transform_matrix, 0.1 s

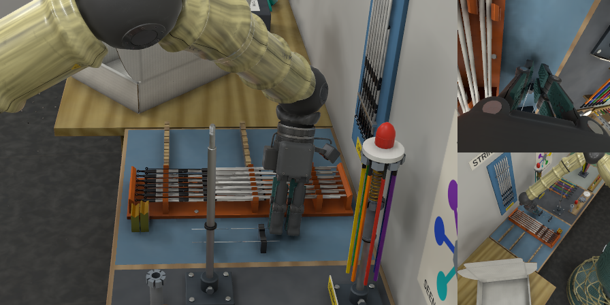R 756 -67 30, -12 -33 -94, -6 -94 34, 13. Camera 516 -1053 820, 12 83 -54, 99 -12 3
matrix: 0.991 -0.056 -0.119 0.756 -0.093 -0.938 -0.334 -0.067 -0.093 0.342 -0.935 0.030; gripper: 0.013

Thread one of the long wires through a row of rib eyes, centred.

matrix: 0.991 -0.055 -0.119 0.756 -0.092 -0.938 -0.334 -0.067 -0.093 0.342 -0.935 0.030; gripper: 0.000
